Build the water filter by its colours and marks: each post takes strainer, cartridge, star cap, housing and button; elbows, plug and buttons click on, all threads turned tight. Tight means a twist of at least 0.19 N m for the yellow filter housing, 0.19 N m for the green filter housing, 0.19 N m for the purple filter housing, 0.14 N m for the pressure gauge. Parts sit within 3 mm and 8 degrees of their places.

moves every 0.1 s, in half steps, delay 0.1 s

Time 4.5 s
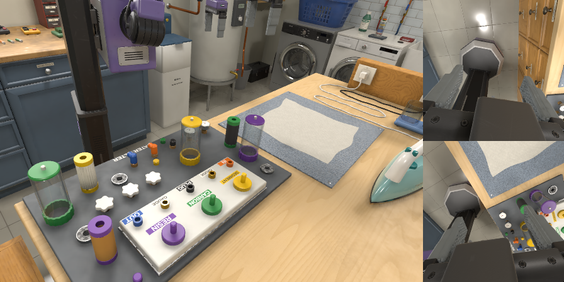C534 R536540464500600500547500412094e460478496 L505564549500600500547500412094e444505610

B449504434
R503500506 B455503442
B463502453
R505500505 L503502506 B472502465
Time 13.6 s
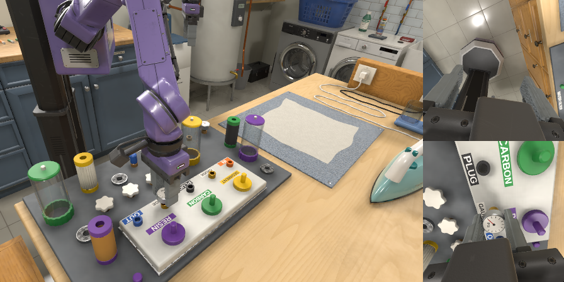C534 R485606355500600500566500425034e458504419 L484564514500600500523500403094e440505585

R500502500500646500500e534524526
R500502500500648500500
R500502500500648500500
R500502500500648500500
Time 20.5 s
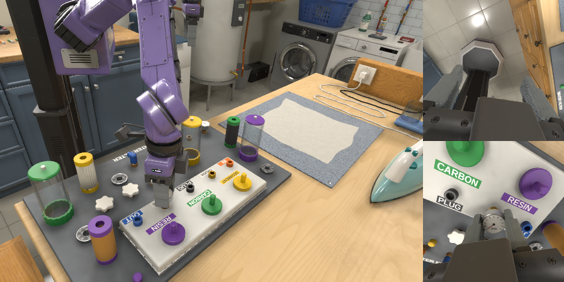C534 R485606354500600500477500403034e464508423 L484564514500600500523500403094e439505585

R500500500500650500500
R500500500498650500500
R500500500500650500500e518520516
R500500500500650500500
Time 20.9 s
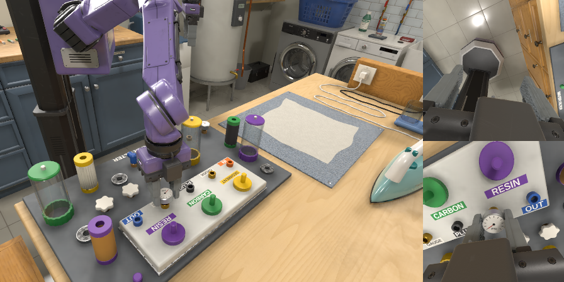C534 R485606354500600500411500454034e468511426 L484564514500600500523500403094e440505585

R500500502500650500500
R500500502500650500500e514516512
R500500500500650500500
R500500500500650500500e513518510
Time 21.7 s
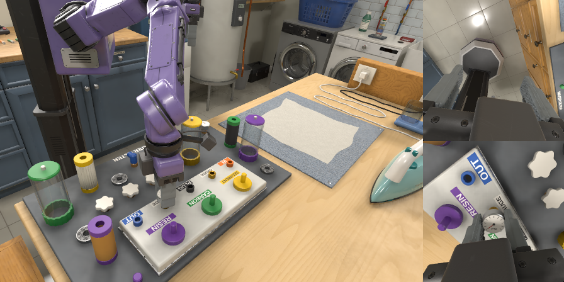C534 R485606354500600500468500595034e472516430 L484564514500600500523500403094e440505585

R500500502500626500500
R500500502500598500500
R500500502500562500500
Re504506501
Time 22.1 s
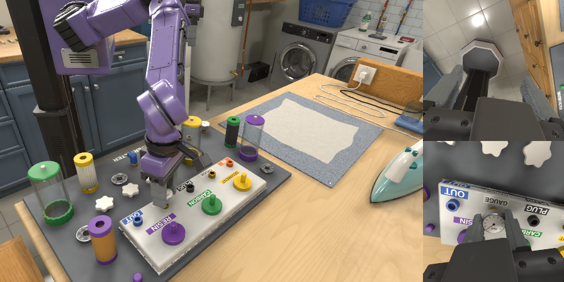C534 R485606354500600500540500591034e473517431 L484564514500600500523500403094e440505585

hold
hold
hold
hold
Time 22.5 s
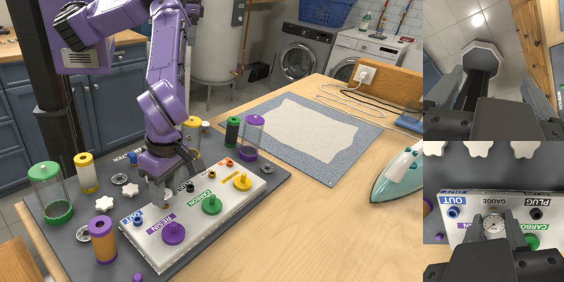C534 R485606354500600500552500585034e473518431 L484564514500600500523500403094e440505585

R500500500500500500511
hold
R500498500
hold
R500498500500486500500
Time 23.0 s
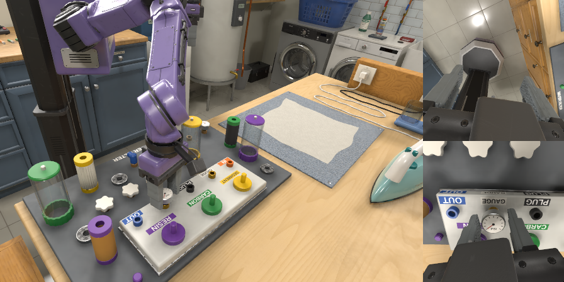C534 R485607355500600500552500585045e473518431 L484564514500600500523500403094e440505585

R500500500500460500500
R500500500500426500500e498498496
R500500500500392500500
R500500500500368500500e495494495
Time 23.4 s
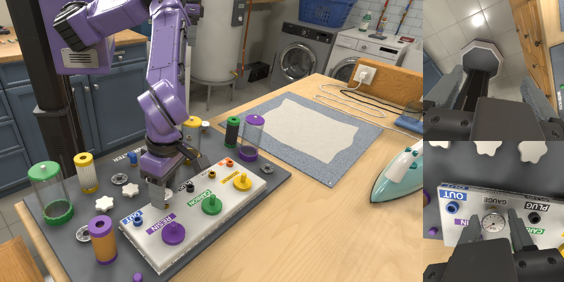C534 R485606354500600500536500593045e473518431 L484564514500600500523500403094e440505585

R500500502500356500500
R498500500500352500500e493490493
R498500500500350500500
R498500500500350502500
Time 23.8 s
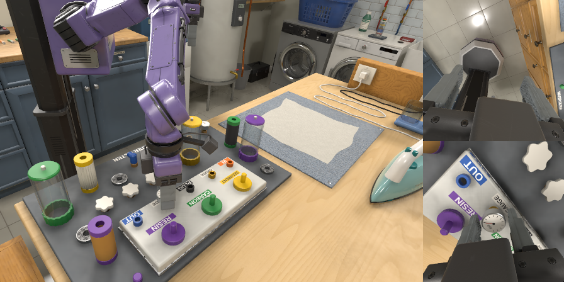C534 R485606355500600500460500592045e472516430 L484564514500600500523500403094e440505585

R500500500500350500500e491488491
R500500500500350500500
R500498500500350500500
R500498500500350500500e487484490
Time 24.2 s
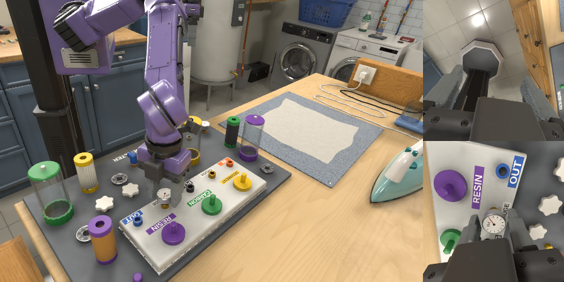C534 R485607354500600500404500529045e470514428 L484564514500600500523500403094e440505585

R500498500500350500500
R500500502500350500500
R500500502500350500500e484484486
R498500500500350500500
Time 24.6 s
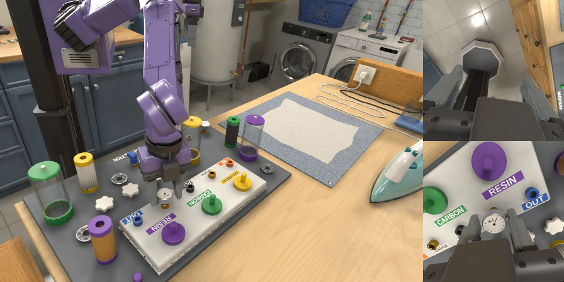C534 R485606354500600500416500447045e467511426 L484564514500600500523500403094e440505585

R498498500500350500500
R500500500500350500500e480482482
R500500500500350500500
R500500500498352500500
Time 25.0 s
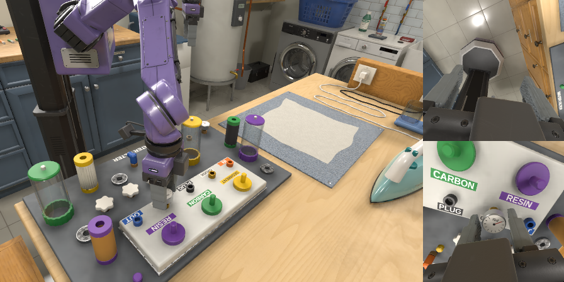C534 R485607355500600500486500401045e464508423 L484564514500600500523500403094e440505585

R500500500500352500500
R500500502500364500500e473484479
R500498500500386500500
R500498500500420500500
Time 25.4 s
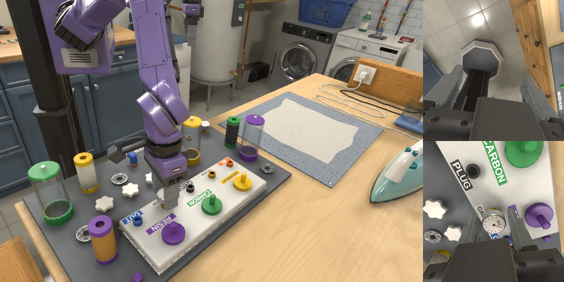C534 R485607354500600500564500423045e459505419 L484564514500600500523500403094e440505585

R500498500500454500500
R500500500500480500483
hold
hold
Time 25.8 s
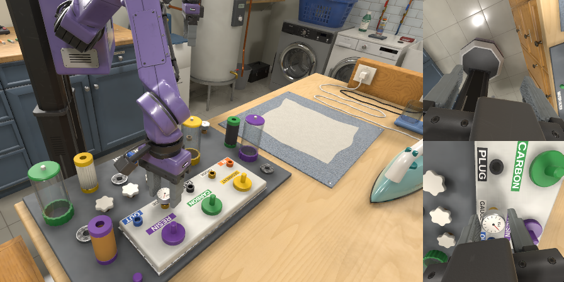C534 R485606355500600501587501451035e457504417 L484564514500600500523500403094e440505585

R500500500
R500500500498516500492
R500500500498540500500
R500500500500574500500
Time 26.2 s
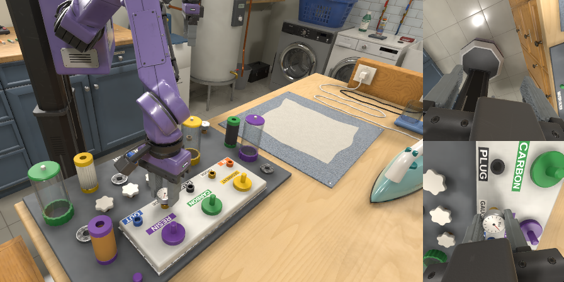C534 R485606355500600500587500450034e457504417 L484564514500600500523500403094e440505585

R500500500500608500500e527516523
R500500500498632500500
R500500500498644500500
R500500500498648500500
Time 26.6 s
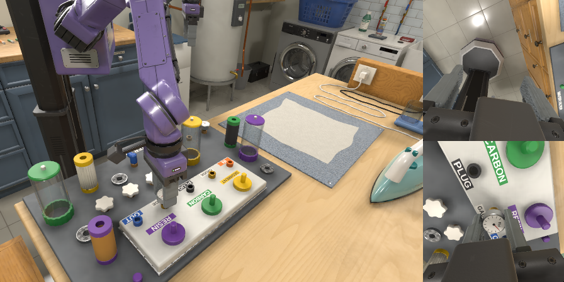C534 R485606355500600500549500413034e461506420 L484564514500600500523500403094e440505585

R500500500498650500500e529522524
R500500500498650500500
R500500500500650502500
R500500500500650502500e523522519
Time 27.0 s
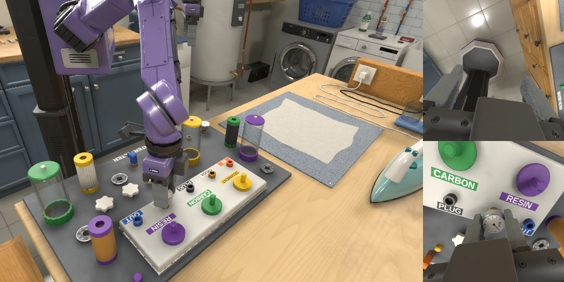C534 R485607354500600500467500406034e465509424 L484564514500600500523500403094e440505585

R500500502500650502500
R500500502500650502500
R500500502500650502500e518520516
R500500502500650500500
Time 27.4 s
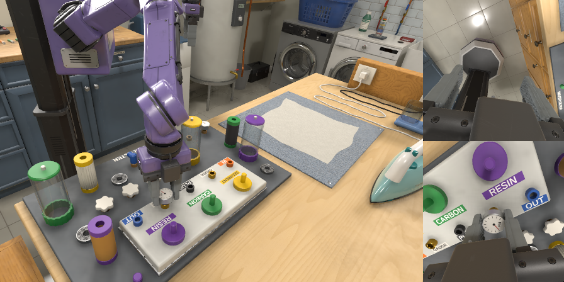C534 R485607354500600500407500464034e468512426 L484564514500600500523500403094e440505585

R500500502500650500500
R500500502500650502500e514518512
R500500502500650502500
R500500502500650500500
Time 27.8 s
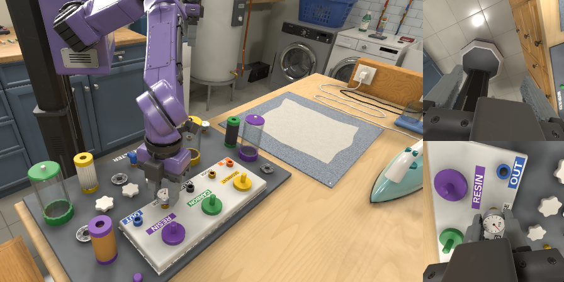C534 R485607354500600500412500547034e470514428 L484564514500600500523500403094e440505585

R500500502500650500500e511516509
R500500502500650500500
R500500502500650500500
R500500502500636500500e507510505
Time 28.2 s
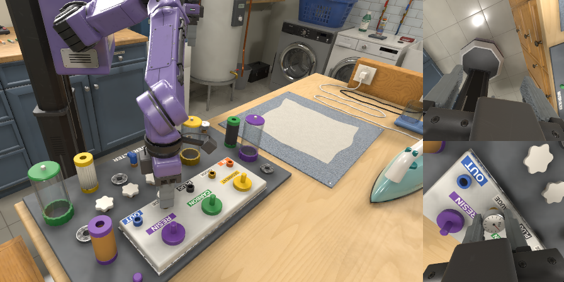C534 R485607354500600500478500598034e472517430 L484564514500600500523500403094e440505585

R502500500500614500500
R502500500500580500500
R502500500500544500500
hold
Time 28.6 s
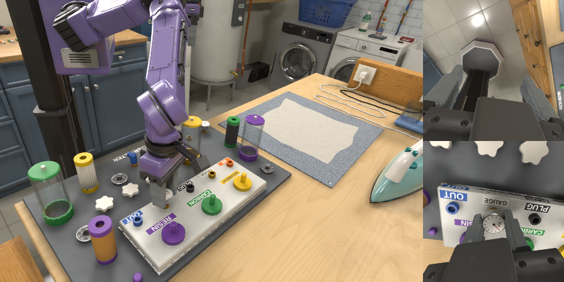C534 R485607354500600500545500589034e473518431 L484564514500600500523500403094e440505585

R502500500500506500500
hold
hold
R502500500500498500511
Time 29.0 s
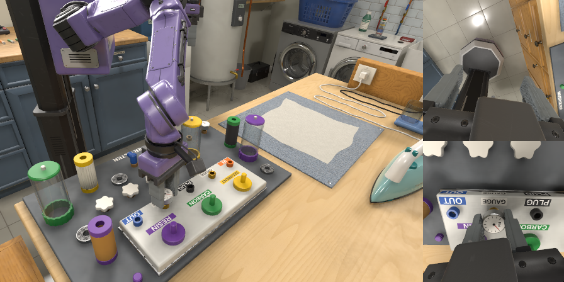C534 R485607354500600500553500585034e473518431 L484564514500600500523500403094e440505585

hold
hold
hold
R498500502500496500500
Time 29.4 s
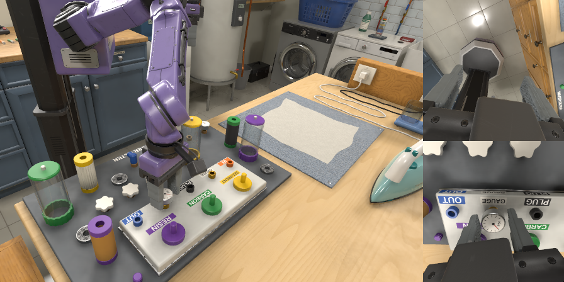C534 R485607354500600500552500585045e473518431 L484564514500600500523500403094e440505585

R498500502500474500500
R498500502500446500500e500500500
R500500500500408500500
R500500500500378500500e498496496
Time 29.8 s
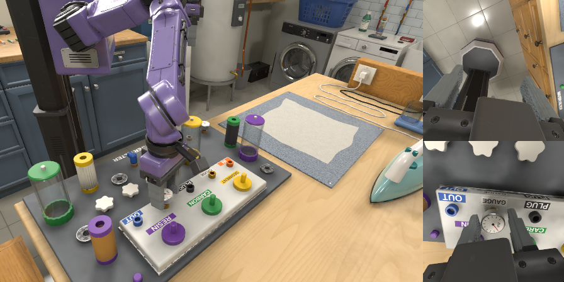C534 R485607355500600500542500591045e473518431 L484564514500600500523500403094e440505585

R500498500500360500500
R500498500500354500500e493490493
R498498500500352500500
R498500500500350500500e493490491
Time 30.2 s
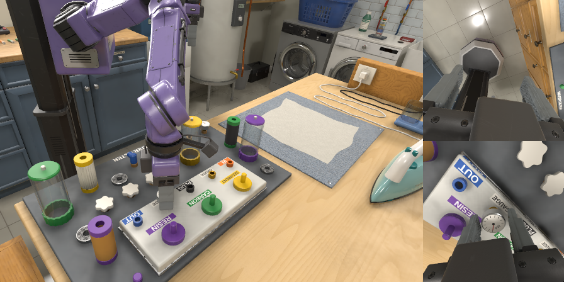C534 R485607355500600500470500595045e472517430 L484564514500600500523500403094e440505585

R498500500500350500500
R500500500500350500500e491490491
R500500500500350502500
R500500500500350502500
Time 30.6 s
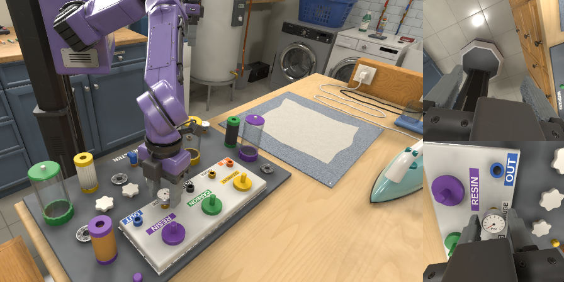C534 R485607355500600500408500539045e471514429 L484564514500600500523500403094e440505585

R500498500500350500500e489486489
R500498500500350500500
R500500500500350500500
R500500500500350500500e482482484
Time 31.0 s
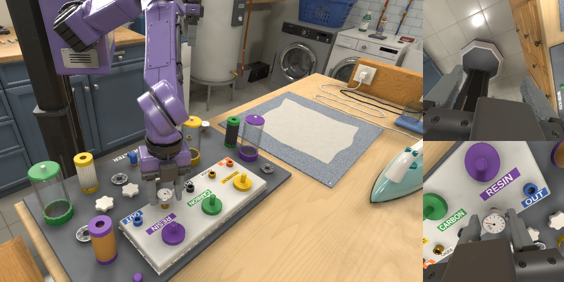C534 R485607354500600500410500456045e468512427 L484564514500600500523500403094e440505585

R500500500500350500500
R500498500500350500500
R500500502500350500500e478482483
R500500500500350500500
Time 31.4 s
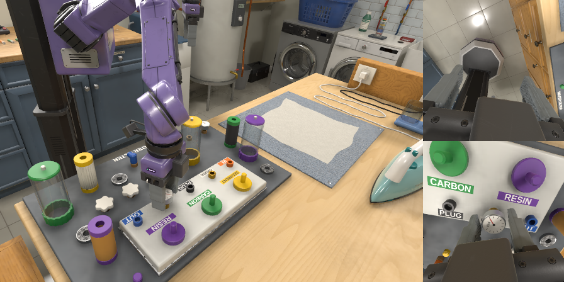C534 R485607354500600500475500403045e465509424 L484564514500600500523500403094e440505585

R500500500500350500500
R500498500500354500500e473482479
R498498502500374500500
R498498500500402500500
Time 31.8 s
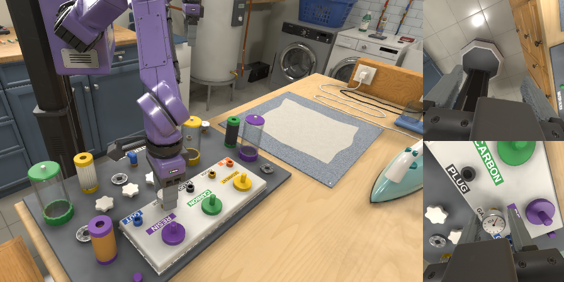C534 R485607354500600500557500418045e460506420 L484564514500600500523500403094e439505585

R500500502500440500500
R500500500500470500483
hold
hold
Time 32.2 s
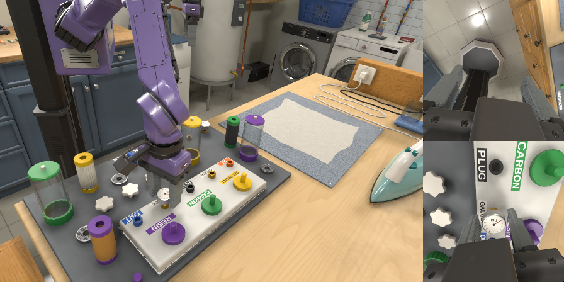C534 R485607355500600500587500450043e458504418 L484564514500600500523500403094e439505585

hold
R500500500500504500500
R500500500500526500492
R500500500498556500500
R500500500498594500500e525512521
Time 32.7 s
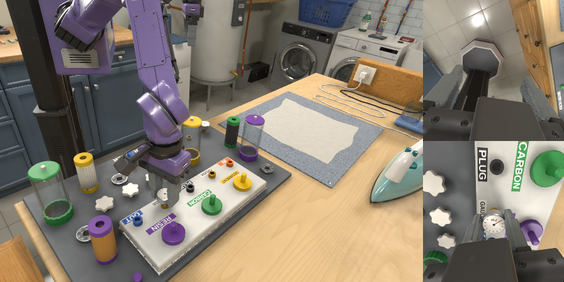C534 R485607355500600500585500448034e458504418 L484564514500600500523500403094e439505585

R500500500500622500500
R500500500500638500500
R500500500500646500500e532522526
R500500500500648500500
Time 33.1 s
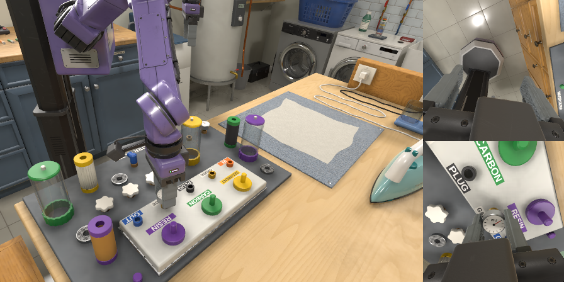C534 R485607355500600500540500408034e462506421 L484564514500600500523500403094e440505585

R500500500500650502500
R500500500500650502500
R500500500500650500500e523522519
R500500502500650500500
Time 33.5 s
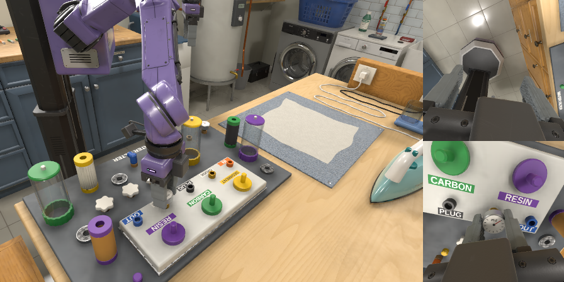C534 R485607354500600500457500410034e466510424 L484564514500600500523500403094e440505585

R500500502500650502500
R500500502500650500500e516518514
R500500502500650500500
R500500502500650500500
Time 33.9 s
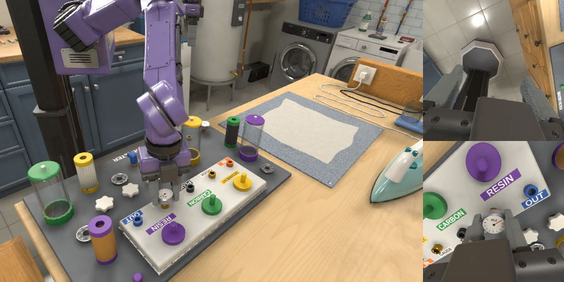C534 R485607354500600500403500474034e469513427 L484564514500600500523500403094e440505585

R500500502500650500500e513518510
R500500502500650500500
R500500502500650500500
R500500502500650500500e511514509
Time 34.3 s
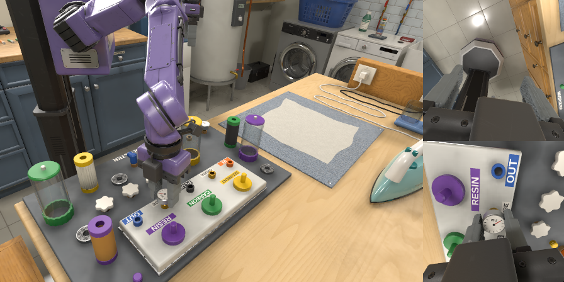C534 R485607354500600500417500556034e471515429 L484564514500600500523500403094e440505585

R500500502500648500500
R502500502500638500500
R502500502500624500500e507512505
R502500502500606500500
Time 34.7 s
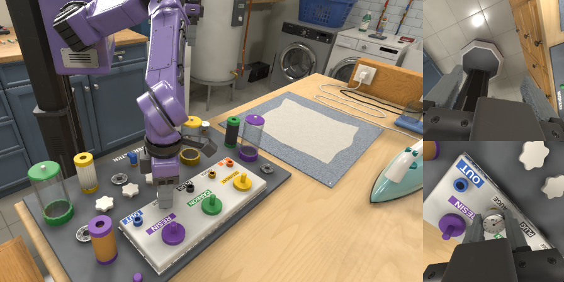C534 R485607354500600500487500599034e473517430 L484564514500600500523500403094e440505585

R502500500500588500500
R502500500500568500500
R502500500500552500500
R502500500500532500500
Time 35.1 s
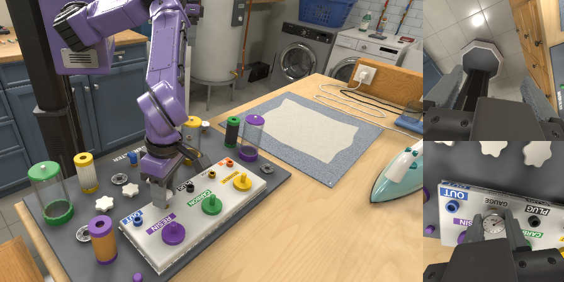C534 R485607354500600500540500592034e473518431 L484564514500600500523500403094e440505585

hold
hold
hold
hold
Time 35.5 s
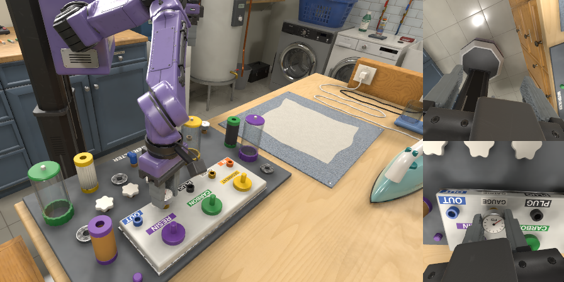C534 R485607354500600500551500586034e473518431 L484564514500600500523500403094e439505585

R500500502500502500511
hold
hold
hold
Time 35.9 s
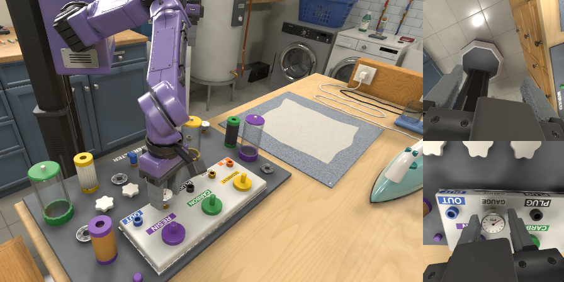C534 R485607355500600500552500585045e473518431 L484564514500600500523500403094e439505585

R500490500
R500474500e499492506
R500444502500484500500e494476513
R501410506500452500500e486458520
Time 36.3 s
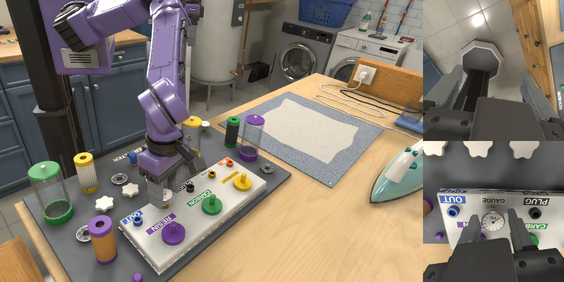C534 R485605355500600500552500585045e473518431 L484564514500600500523500403094e439505585

R501404508500440500500e476444515
R499432506500454500500e468444502
Re464450486
Re461456477
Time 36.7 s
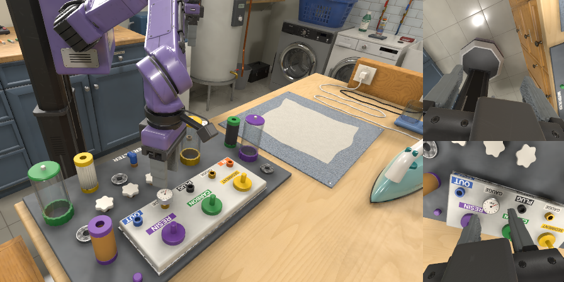C534 R485591356500600500527500596045e470510434 L484564514500600500523500403094e440505585

R504480514500480500500e461450491
R511442541500446500500
R518420578500412500500
R523424614500392500500
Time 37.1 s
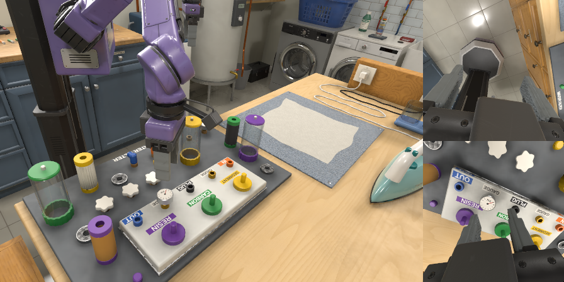C534 R486587359500600500509500600045e463502432 L484564513500600500523500403094e440505585

R525452636500386500500
R531480647500384500500
R531498651502382502500e462464596
R532506653502382502500
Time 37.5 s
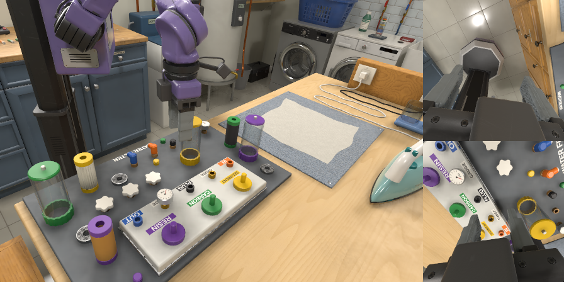C534 R491579381501600499447501585045e456491447 L484564514500600500523500403094e440505585

R532508655502382502500
R532508655502382502500
R530508655502382502500
R530508655502382500500
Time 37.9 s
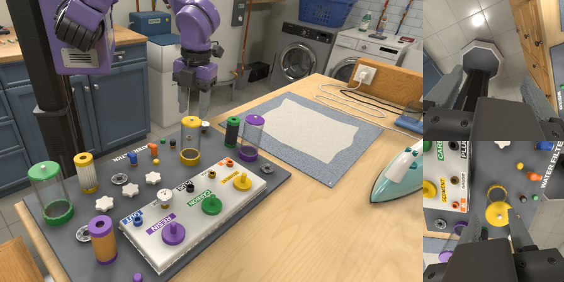C534 R496580406500600499406500533045e449486461 L484564514500600500523500403094e440505585

R532516653502382500500
R531530649502384500500
R528556638502384502500
R523586616502384502500
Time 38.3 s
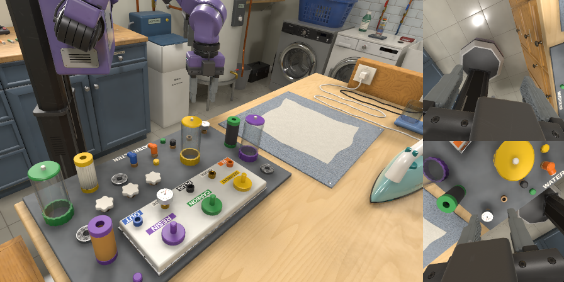C534 R502583430500600499406500467045e442484469 L484564514500600500523500403094e440505585

R517606587502390502500
R511612553502404500500
R506596530502424500500
R502572514502446500500
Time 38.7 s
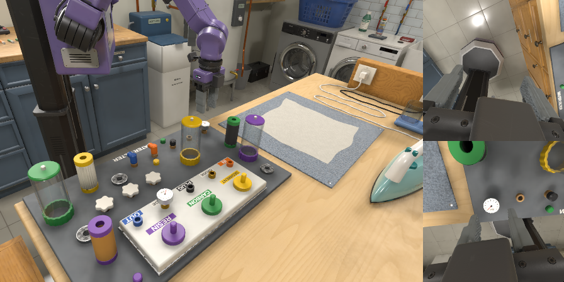C534 R504599444499600499441499419045e447486468 L484564514500600500523500403094e440505585

R501544506502466498500
R498522502
hold
hold
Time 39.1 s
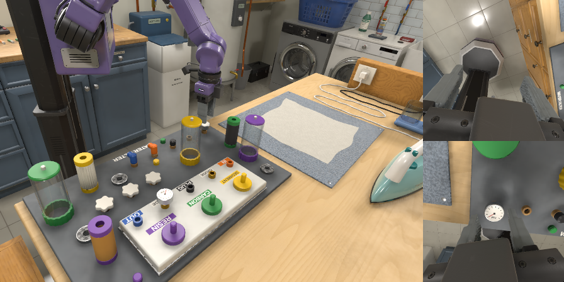C534 R505607445500600500459500409045e452489464 L484564514500600500523500403094e440505585

hold
R500508500
R500518500
R498532500
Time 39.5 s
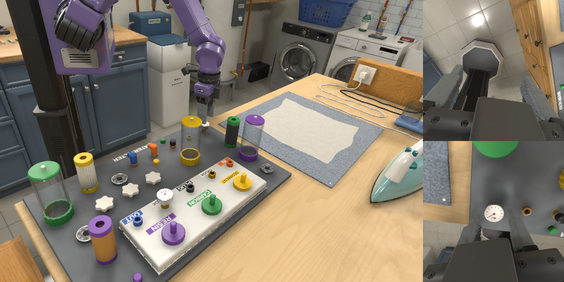C534 R504607445500600500459500409045e452489464 L484564514500600500523500403094e440505585

R498540500
R500536500
R500528500
R500514500500500500500
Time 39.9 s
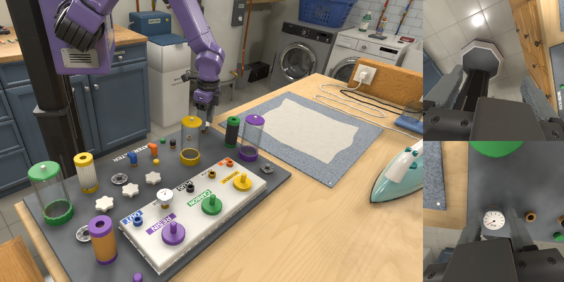C534 R504613445500600500459500409045e456491463 L484564514500600500523500403094e440505585

R498506500500500500483
hold
hold
R500500500
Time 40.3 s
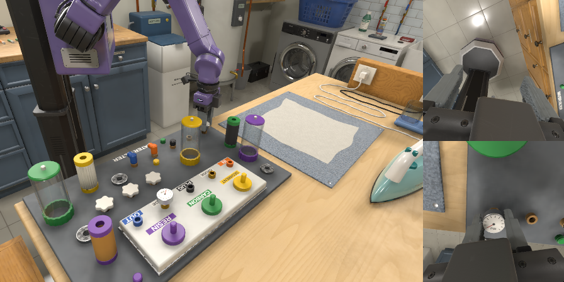C534 R504614445500600500459500409035e457492462 L484564514500600500523500403094e440505585

hold
R500500500500500500491
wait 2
R500486500
R500466498
R501432496
R503404492
R513378476
